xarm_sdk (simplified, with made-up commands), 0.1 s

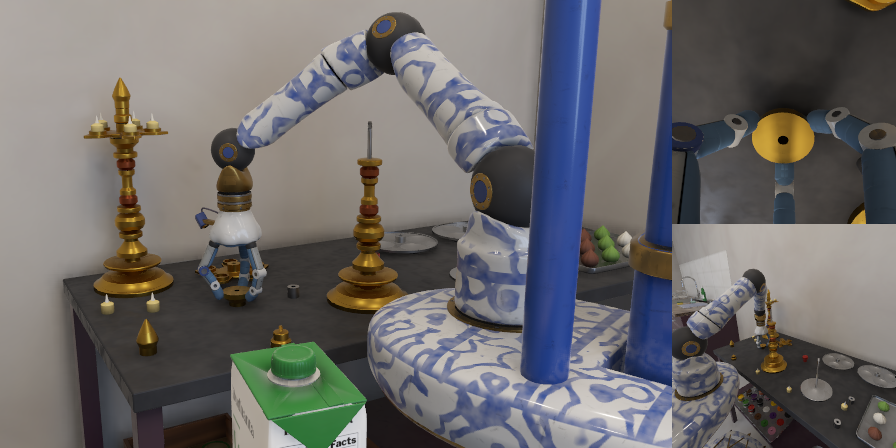R 562 33 27, 0 0 -100, -50 -87 0, 46, tips 0 -32 146, 27 15 146, -26 16 146. Base. Camera -339 850 443, 62 -75 -24, -77 -64 0
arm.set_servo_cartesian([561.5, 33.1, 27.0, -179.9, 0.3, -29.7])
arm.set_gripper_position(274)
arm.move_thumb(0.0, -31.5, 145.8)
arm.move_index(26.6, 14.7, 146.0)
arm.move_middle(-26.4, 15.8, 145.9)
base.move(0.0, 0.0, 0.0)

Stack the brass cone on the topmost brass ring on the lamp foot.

arm.set_servo_cartesian([560.1, 31.9, 43.8, -179.9, 0.3, -30.0])
arm.set_gripper_position(184)
arm.move_thumb(0.0, -22.0, 143.2)
arm.move_index(14.5, 7.7, 141.6)
arm.move_middle(-14.1, 8.5, 141.3)
base.move(-0.1, 0.0, 0.0)
